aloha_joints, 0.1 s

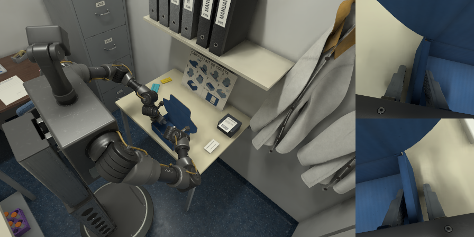R joints 38 21 -67 91 -42 -70 108, 539 -106 24, 53 0 -85, 0 -100 1, 29. L joints 62 17 -101 89 -55 -54 -28, 539 105 28, 50 1 -87, 2 -100 -1, 30. Torso joints 853. Base. Camera -15 -596 1138, 45 45 -77, 75 -65 5
[1.090, 0.290, -1.770, 1.560, -0.963, -0.937, -0.492, 0.28, 0.661, 0.360, -1.176, 1.596, -0.724, -1.221, 1.881, 0.27, 0.853, 0.000, 0.000, 0.000]

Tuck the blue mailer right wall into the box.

[1.082, 0.284, -1.787, 1.554, -0.929, -0.970, -0.497, 0.39, 0.671, 0.367, -1.212, 1.598, -0.682, -1.216, 1.876, 0.38, 0.852, 0.000, 0.000, 0.000]
